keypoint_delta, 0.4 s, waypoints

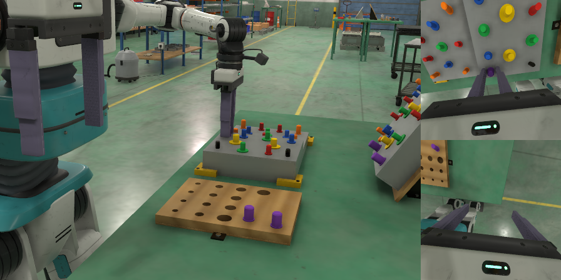R -176 168 586, 0 100 0, -27 0 -96, 128. L 54 341 1220, 0 100 0, -28 0 -96, 29. Base. Camera 413, 1 29 96, 100 -3 0

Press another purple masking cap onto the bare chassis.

R500500500 L500486500 B500500500
